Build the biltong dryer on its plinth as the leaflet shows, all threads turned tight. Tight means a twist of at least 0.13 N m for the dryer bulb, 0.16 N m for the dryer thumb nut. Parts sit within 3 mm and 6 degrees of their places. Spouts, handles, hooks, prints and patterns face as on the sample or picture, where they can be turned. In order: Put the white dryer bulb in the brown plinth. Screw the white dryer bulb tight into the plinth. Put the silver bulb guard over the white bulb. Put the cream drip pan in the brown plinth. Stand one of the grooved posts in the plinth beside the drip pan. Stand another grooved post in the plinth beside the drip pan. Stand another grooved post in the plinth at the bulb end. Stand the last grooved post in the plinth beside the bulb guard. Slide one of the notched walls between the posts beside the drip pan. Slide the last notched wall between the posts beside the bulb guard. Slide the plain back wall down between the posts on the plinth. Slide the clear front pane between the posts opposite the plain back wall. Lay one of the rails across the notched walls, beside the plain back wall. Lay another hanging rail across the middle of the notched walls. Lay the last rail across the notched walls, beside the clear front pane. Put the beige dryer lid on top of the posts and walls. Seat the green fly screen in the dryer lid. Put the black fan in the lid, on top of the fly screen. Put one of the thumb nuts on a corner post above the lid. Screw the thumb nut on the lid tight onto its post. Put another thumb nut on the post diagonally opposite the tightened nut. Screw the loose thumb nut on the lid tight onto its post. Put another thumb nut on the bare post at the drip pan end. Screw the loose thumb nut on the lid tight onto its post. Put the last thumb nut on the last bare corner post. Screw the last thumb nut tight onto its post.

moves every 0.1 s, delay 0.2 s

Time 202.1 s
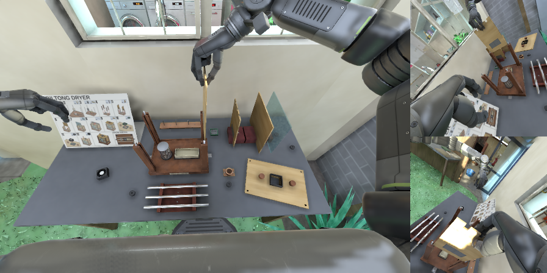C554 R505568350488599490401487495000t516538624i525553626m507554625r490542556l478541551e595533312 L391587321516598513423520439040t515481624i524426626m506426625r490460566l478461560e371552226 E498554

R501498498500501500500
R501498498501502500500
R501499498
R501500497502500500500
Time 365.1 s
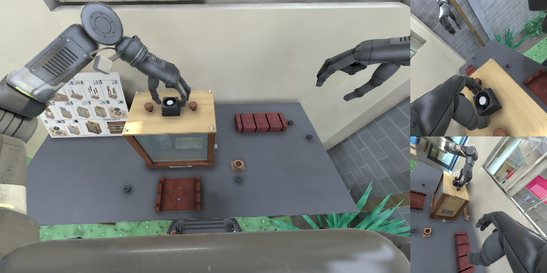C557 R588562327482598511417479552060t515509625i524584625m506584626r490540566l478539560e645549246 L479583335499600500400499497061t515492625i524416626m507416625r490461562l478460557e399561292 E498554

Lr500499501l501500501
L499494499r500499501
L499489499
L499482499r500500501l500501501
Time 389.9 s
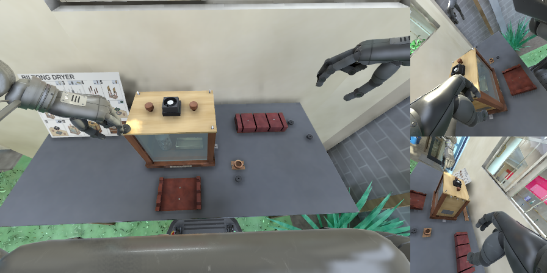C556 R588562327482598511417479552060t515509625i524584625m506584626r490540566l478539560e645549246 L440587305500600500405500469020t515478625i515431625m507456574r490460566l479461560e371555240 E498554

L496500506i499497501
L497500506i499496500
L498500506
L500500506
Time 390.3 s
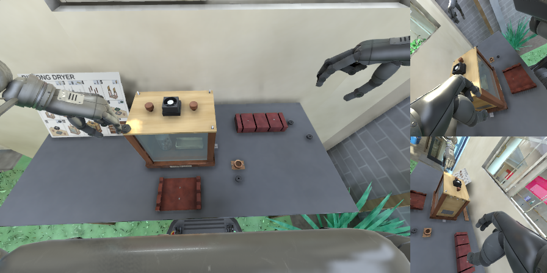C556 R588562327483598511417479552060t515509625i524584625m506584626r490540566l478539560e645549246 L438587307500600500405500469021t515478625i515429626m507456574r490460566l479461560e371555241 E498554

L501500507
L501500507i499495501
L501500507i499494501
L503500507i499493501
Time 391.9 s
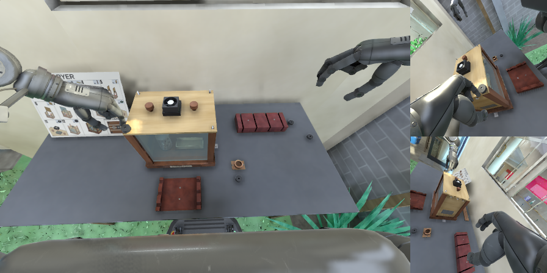C556 R588562327483598511417479552060t515509625i524584625m506584626r490540566l478539560e645549246 L439586312500600500405500468021t515478625i515429625m507456574r490460566l479461560e372556247 E498554

L511500506i500504500
L517500503i501508500
L518500498t501499500i501501499
L515499492t500499500i500503499
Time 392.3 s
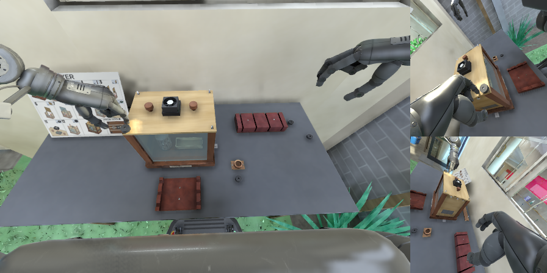C556 R588562327482598511417479552060t515509625i524584625m506584626r490540566l478539560e645549246 L440586314500600500405500468026t515478625i514420626m507456574r490460566l479461560e372557249 E498554

L513499488i500504499
L509499491t500495499i500509499m500500499r500500499l500500499
Lt500499500i500502500m500500501r500500501l500499500
Lt500498499i500501500
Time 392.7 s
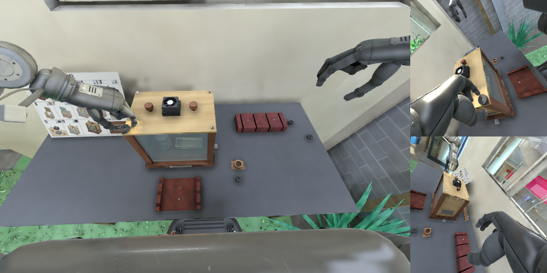C556 R588562327482598511417479552060t515509625i524584625m506584626r490540566l478539560e645549246 L447586312500600500405500468022t515478625i515425625m507456574r490460566l479461560e373558252 E498554

Lt500502500
hold
L499500500l500501500
Lt500499500
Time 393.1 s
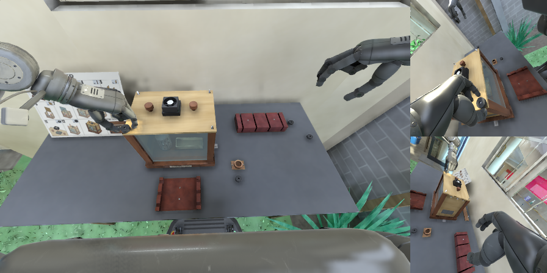C556 R588562327482598511417479552060t515509625i524584625m506584626r490540566l478539560e645549246 L448586311500600500405500468019t515476624i515429625m507456575r490460566l479460560e373558252 E498554

Lt500496500i500504500
hold
Lt500496500
Lt500497500i500504500
Lt500497500
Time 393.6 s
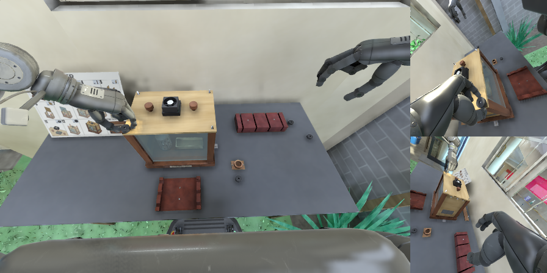C556 R588562327482598511417479552060t515509625i524584625m506584626r490540566l478539560e645549246 L448587311500600500405500468014t515473624i515432625m507456575r490460566l479461560e373558252 E498554

Lt500497500i500504500
Lt500498500i500502500
Lt501490497i502510497m500500498r500500498l500499498
Lt502482494i503518494m500500497r500500497l501500497
Lt502479493i503521493m500500497l501499497
L500500500t502479493i503521493m500500497r500500497l501499497
Lm500500497r500500497
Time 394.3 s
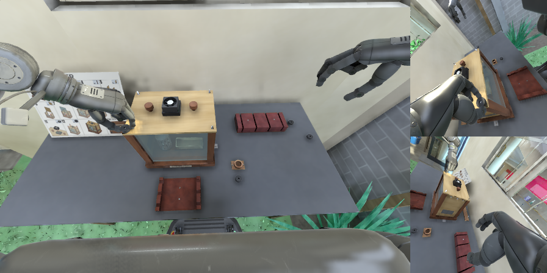C556 R588562327482598511417479552060t515509625i524584625m506584626r490540566l478539560e645549246 L448587311500600500405500468009t515470624i516435625m507456572r490460564l479461557e373558252 E498554

Lm500500497l500500498
Lm500500497r500500497l500500498
hold
L499500500500507500500m500500497r500500497l500499498
L499500500500515500500
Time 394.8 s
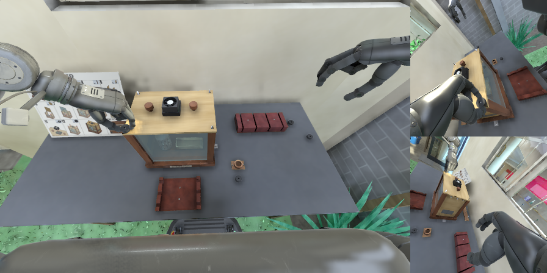C556 R588562327482598511417479552060t515509625i524584625m506584626r490540566l478539560e645549246 L448587311500600500405500468009t515470624i516436625m507456568r491460561l479460554e373558252 E498554

L500500500500519500500t503479493m500500497r499499498l500499498
L500500500500521500500
L500500500499521500500t501479493m500499498
L500500499499520500500m500499498r500499499
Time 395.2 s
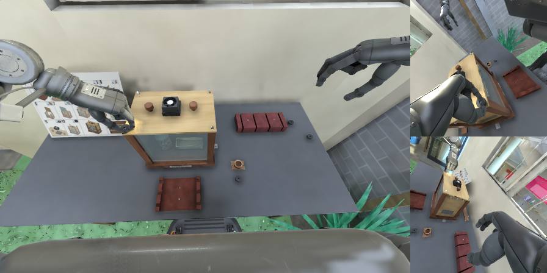C556 R588562327482598511417479552060t515509625i524584625m506584626r490540566l478539560e645549246 L448587311500600500401500486009t516470624i516436625m507456565r490460558l479459552e374559255 E498554

L500500499500520500500
L499500499500520500500
L499500499500520500500e509501517
L500500499500520501500t498479493r500498499
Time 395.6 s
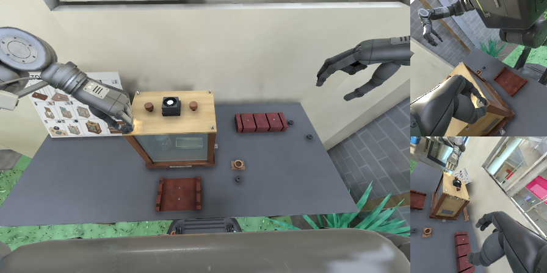C557 R588562327483598511417479552060t515509625i524584625m506584626r490540566l478539560e645549246 L448587311500600500402500517009t518469624i515436625m507455563r490459557l478459551e378562263 E498554

L500500499500520501500
L499500499500520500500
L499500499500520500500
L499500499500520500500
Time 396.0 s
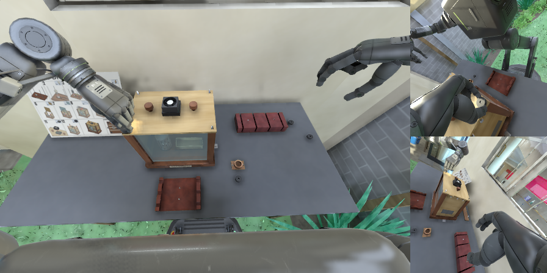C557 R588562327482598511417479552060t515509625i524584625m506584626r490540566l478539560e645549246 L448587311500600500411500546009t518469624i515436625m507455563r490457556l478459551e382563270 E498554

L499500499500521500500e511498515
L499500499500521500500e509492513
L499500499500520500500e507485512
L499500499500520500500t495480493i504521492e506483511
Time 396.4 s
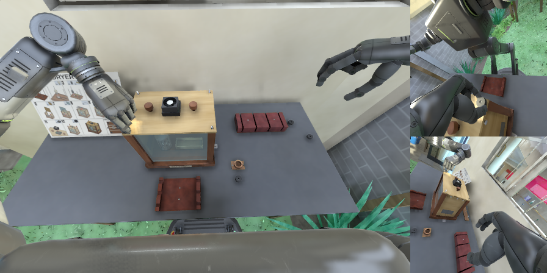C557 R588562327482598511417479552060t515509625i524584625m506584626r490540566l478539560e645549246 L448587311500600500429500571009t519469624i515436625m507455563r490457556l478459551e386563277 E498554

L498500498500520501500e506481510
L498500498500520501500e507482509
L498500499500514500500t493480493
hold
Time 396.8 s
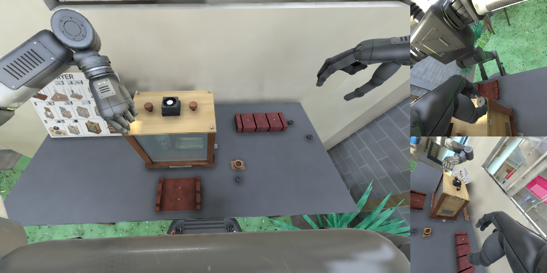C557 R588562327482598511417479552060t515509625i524584625m506584626r490540566l478539560e644549246 L448587311500600500454500589008t520469624i515436625m507455563r490457556l478459551e389556282 E498554

hold
Lt492481493i504522492
hold
hold
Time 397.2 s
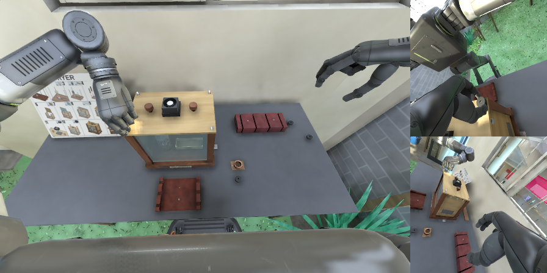C556 R588563327482598511417479552060t515509625i524584625m506584626r490540566l478539560e644549246 L448587311500600500465500594009t519469624i515436625m507455563r490457556l478459551e390555284 E498554

Lt491480493
hold
Lt494482493i504521492
Lt496491497i502510497
Lt501500500i500499500
Lt500501500
Lt499502500i500499500
Lt499502500i500499500
L500499500t499503500i500497500
L500499500t498507500i501494500m500501505r500501502l500502502
Lt497506500m500501506r500502506l500502505
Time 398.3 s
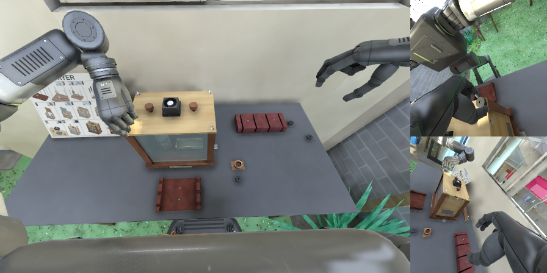C556 R588563327482598511417479552060t515509625i524584625m506584626r490540566l478539560e645549246 L448587311500600500465500594012t520471624i515433625m507455563r490457556l478459551e390555284 E498554

Lt496505500i500497500m500500506r500501504l501502505
Lm499500506r500501503l500500503
L499499499500494500500m499500505r500502504l500500502e496495496
L499500499500483500500m500501504l500500502e489490488
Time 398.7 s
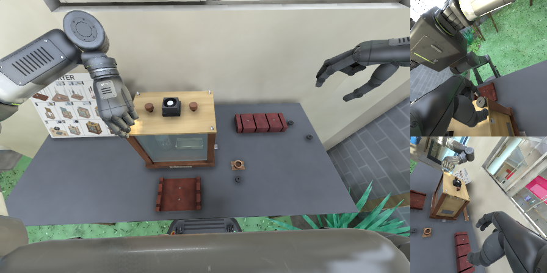C556 R588563327482598511417479552060t515509625i524584625m506584626r490540566l478539560e645549246 L448587311500600500465500594021t517478624i515427625m507456568r490459560l478461555e390555284 E498554

L498500499500477500500m500500502l501501502
L498499499500475500500r500500502l501500502
L499499499500475499500m500500501
L499499500500475499500r500499501
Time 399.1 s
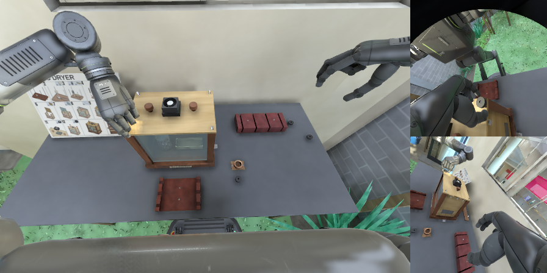C556 R588563327482598511417479552060t515509625i524584625m506584626r490540566l478539560e645549246 L448587311499600499446500584022t515479624i515427625m506457573r490461564l479461558e387552280 E498554

L499500500500475500500l500500501
L500500500501475500500
L500499499501475500500
L499499499500475500500
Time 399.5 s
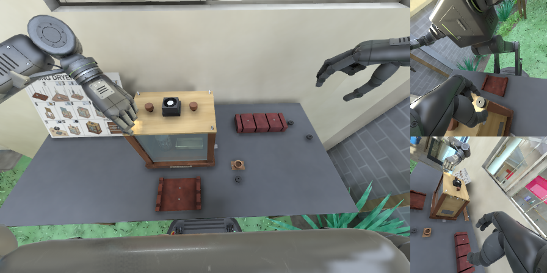C556 R588563327482598511417479552060t515509625i524584625m506584626r490540566l478539560e645549246 L448587311500600499418500558022t515479624i515427625m506457574r490460566l479461559e381553272 E498554

L499499500500475500500
L499500500500475500500
L499500500500475499500
L500499500500475499500
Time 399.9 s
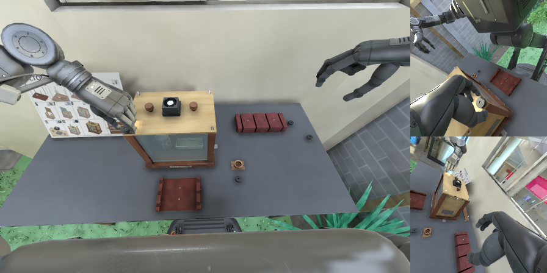C556 R588563327482598511417479552060t515509625i524584625m506584626r490540566l478539560e645549246 L448587311499600500403500523022t515479624i515427625m506457574r490460566l479461560e377552263 E498554

L500499499500475500500
L499499500501475500500
L499500500501482500500
L500500500500492500500
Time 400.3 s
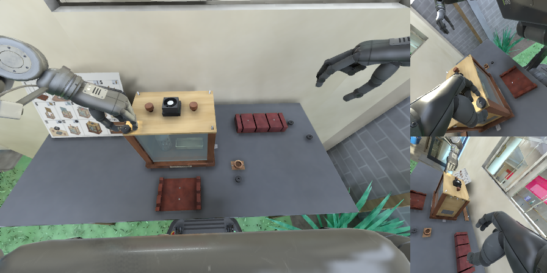C556 R588563327482598511417479552060t515509625i524584625m506584626r490540566l478539560e645549246 L448587311500600499401500485022t515479624i515427625m506457574r490460566l479461560e374552254 E498554

hold
hold
Lt500498500i500503500
L499499500t500490498i501510498m500500498r500500499l500500498
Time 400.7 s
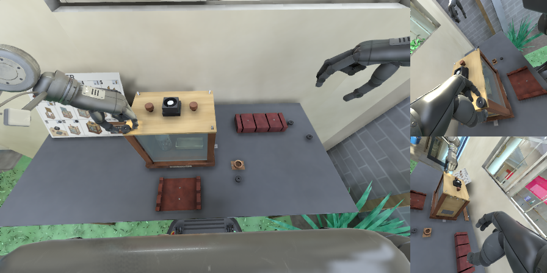C556 R588562327482598511417479552060t515509625i524584625m506584626r490540566l478539560e645549246 L448587311500600500405500468022t515479624i515427625m506457574r490460566l479461560e373552250 E498554

Lt500496500i500504500m499500500r499500500l500500499
Lt500490498i501509498m500500498r500500498l500500498
L500499500t499505501i499496501m500500501r500500501l500500501
hold
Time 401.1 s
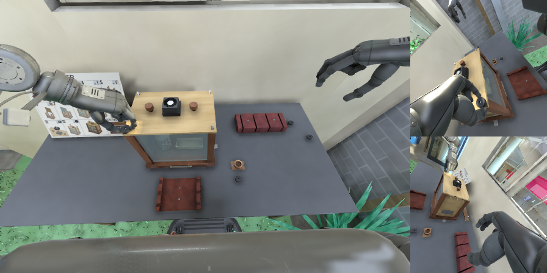C556 R588563327482598511417479552060t515509625i524584625m506584626r490540566l478539560e645549246 L448587311500600500405500468013t515473623i516433625m506457573r490460565l479461559e373552250 E498554

Lt499506501i499495501
Li500498500
Lt500501500
Li500501500
Lt501499500
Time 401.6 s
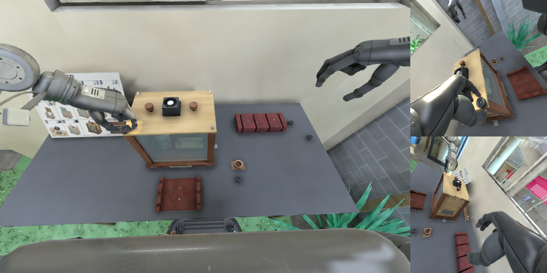C556 R588563327482598511417479552060t515509625i524584625m506584626r490540566l478539560e645549246 L448587311500600500405500468020t514478624i515429625m506457574r490460566l478461559e373552250 E498554

Lt501495500i500505500
Li500506500
Lt500496500i500506500
Lt500496500i500506500
Li500501499
Lt499500500i500504499
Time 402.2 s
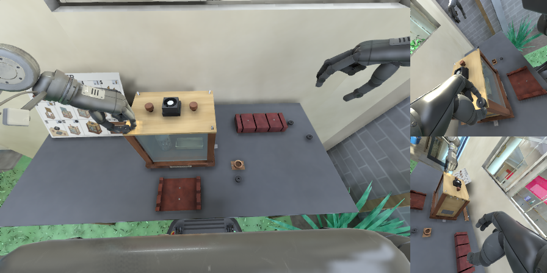C556 R588563327482598511417479552060t515509625i524584625m506584626r490540566l478539560e645549246 L448587311500600500405500468013t515473624i515433626m506457574r490460566l478461559e373552250 E498554

Lt501489497i502514496m500500499r500500498l501500499
Lt502479493i504524492m500500497r500500497l501500497
Lt502473490i505529488
Lt502474490m500500497r500500497l501500497
Lt501474490i504529488m500500497r500500497l501500497
Lm500500497
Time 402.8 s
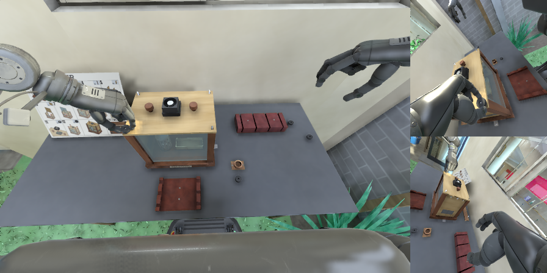C556 R588563327482598511417479552060t515509625i524584625m506584626r490540566l478539560e645549246 L448587311500600500405500468009t516471624i516436625m506457572r490460563l479461557e372552250 E498554

Lt502474490i502528488m500500497r500500497l500500498
Lm500500497l500500498
Lt502478492i502524490m500500497r500499497
L499500501500505500500t502479493i502523491m500500497l500499498
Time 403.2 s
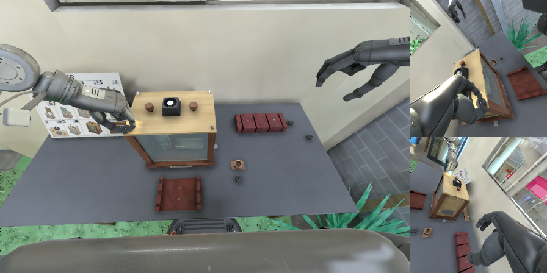C556 R588563327482598511417479552060t515509625i524584625m506584626r490540566l478539560e645549246 L448587311500600500405500468009t516470624i517436626m506457568r491460560l479461554e372552250 E498554

L499500501500514500500t502477492i503525490e502498508
L498500501500519500500t503474490i505528489m500499498r499499499
L499500501500520500500r499499499l500499499
L499500501500520500500t500474490i505528488m500499499
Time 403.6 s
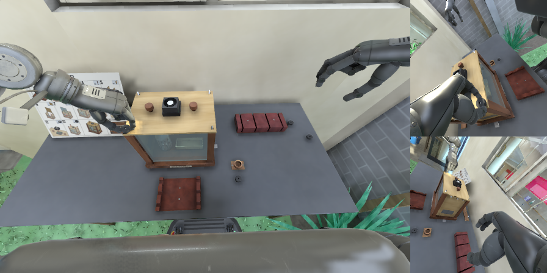C556 R588563327482598511417479552060t515509625i524584625m506584626r490540566l478539560e645549246 L448587311500600500403500478009t517471624i515436625m506456564r491459558l479460552e373552252 E498554

L499500500500521500500t498474490r500499499l500499499
L499500500500521500500
L499500500499521500500t495475490r500498499l500499500
L499500500499520500500
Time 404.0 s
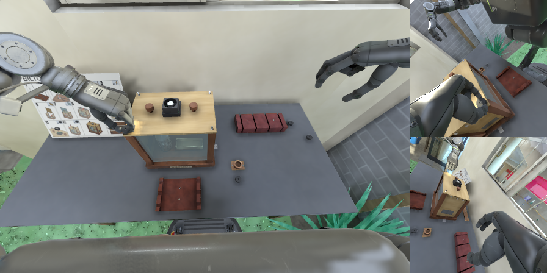C556 R588563327482598511417479552060t515509625i524584625m506584626r490540566l478539560e645549246 L448587311500600500400500508009t521470624i516437626m506455563r490458557l478459551e375552259 E498554

L499499499500520501500
L499499499500517501500e507497514
L499499500500512500500t492476491
L499499500500508500500
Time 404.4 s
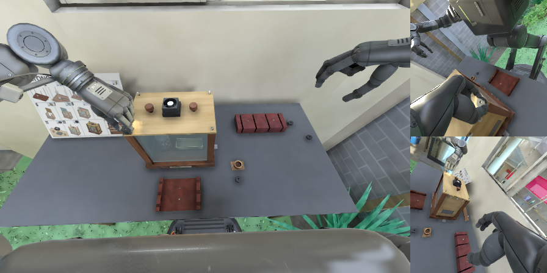C556 R588563327482598511417479552060t515509625i524584625m506584626r490540566l478539560e645549246 L448587311500600500407500538008t523469623i516436626m506455563r490457556l478458551e378554266 E498554

L499499499500507500500
L499500499500507500500t490477491i504529488
L499500500500508500500
L499499500500508500500
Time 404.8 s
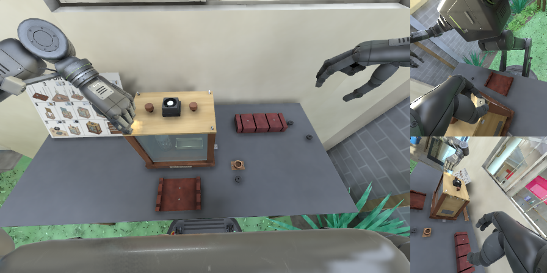C556 R588563327482598511417479552060t515509625i524584625m506584626r490540566l478539560e645549246 L448587311500600500413500550008t523469623i516437626m506455563r490457556l478458551e380553270 E498554

L499499500500507500500t489477491i505529487
L499500500500507501500
L499500500500508501500t488477491
L498499500500508500500
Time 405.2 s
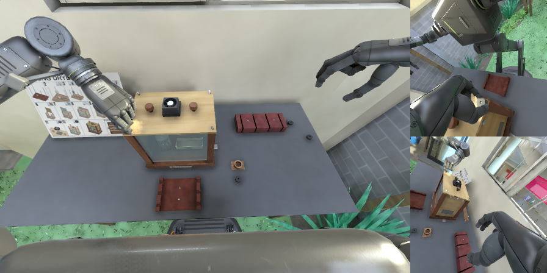C556 R588563327482598511417479552060t515509625i524584625m506584626r490540566l478539560e645549246 L448587311501600500419501559007t523468623i515437626m507455563r490457556l478458551e381553272 E498554

L498499499500507500500t487477491
L499500499500507500500
L499500500500508500500t487477490
L498499500500508500500
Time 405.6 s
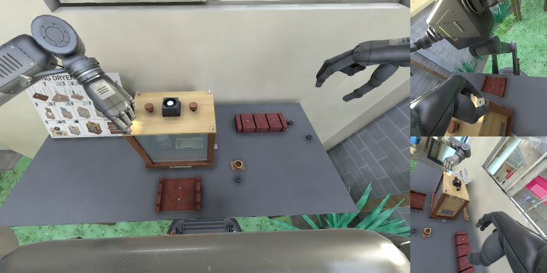C556 R588563327482598511417479552060t515509625i524584625m506584626r490540566l478539560e645549246 L448587311500600500425500566008t522469624i515436626m507455563r490457556l478458551e383553274 E498554

L499500500500497500500t486476490i506530486
hold
hold
hold
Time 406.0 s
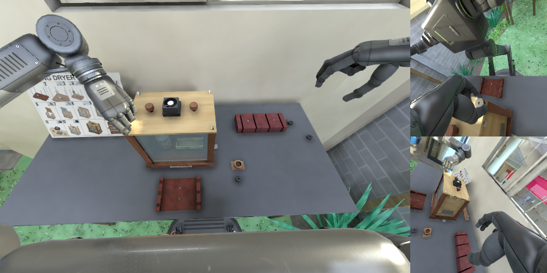C556 R588563327483598511417479552060t515509625i524584625m506584626r490540566l478539560e645549246 L447587311500600499428500570007t518468623i516438625m507455563r490457556l478458551e383554275 E498554

hold
L506498506501504500500
L507498507501509499500
L507498507501510499500
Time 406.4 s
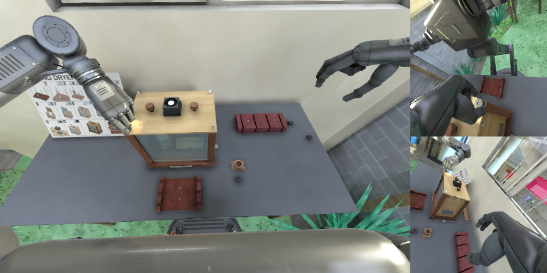C556 R588563327483598511417479552060t515509625i524584625m506584626r490540566l478539560e645549247 L447587311500600499427500568006t516468623i515438625m507455563r490457556l478458551e383554275 E498554

L507498507501510499500t501476491i505526489
L506498507501510499500
L506499506501510500500
L505499505501510500500t494478491
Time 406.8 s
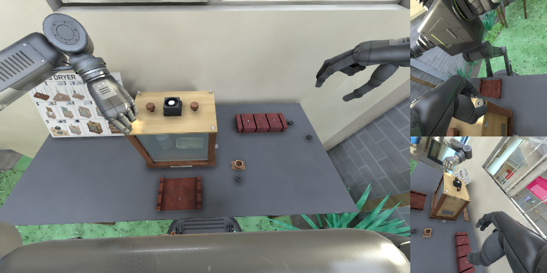C556 R588562328483598511417479551060t515509625i524584625m506584626r490540566l478539560e646549247 L448587311500600499437500578006t520468624i515438625m507455563r490457556l478458551e386554279 E498554

L504498505501509499500
L504498505501505499500
hold
Lt490480492i505528488
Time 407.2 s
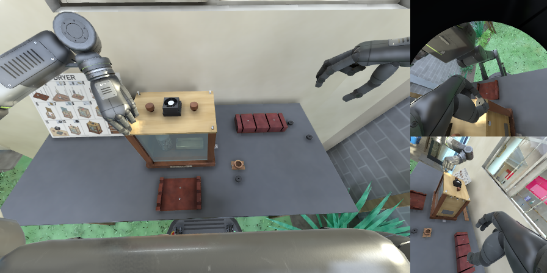C556 R588563327483598511417479552060t515509625i524584625m506584626r490540566l478539560e645549247 L448587311500600500450500586005t525466623i515438625m507455563r490457556l478458551e389554282 E498554

hold
L505499505501501500500
L505499505501504500500
L504498504501508499500e506495507
L504498504501510499500t488480492i504528487e506491507
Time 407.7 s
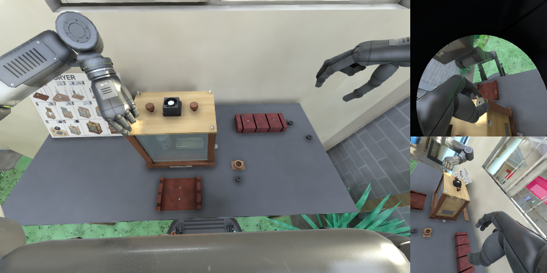C556 R588562327483598511417479551060t515509625i524584625m506584626r490540566l478539560e645549247 L448587311500600500452500588005t525466623i517437625m507455563r490457556l478458551e389554282 E498554

L504499505501510500500e506489507
L504499505501507500500e505492505
hold
Lt485481492
